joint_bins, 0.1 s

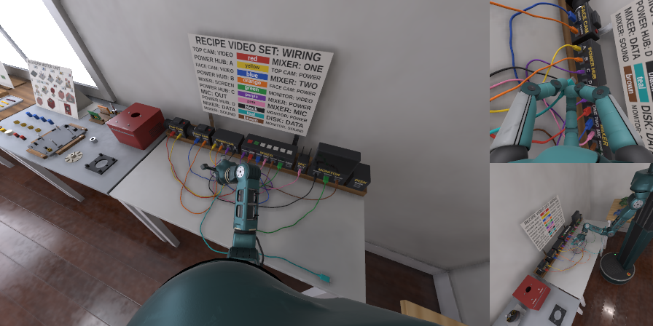R joints 22 19 99 44 -91 34, 632 -93 115, 88 -5 -47, 19 -88 44, 7, tips 0 -16 152, -3 -2 143, -14 8 151. Torso joints 693. Base. Head -18 50. Camera 104 -23 734, 61 -20 -76, -30 -95 0

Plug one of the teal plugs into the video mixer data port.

136 126 133 126 126 131 0 128 130 127 127 128 127 129 127 127 128 128 128 128 128 128
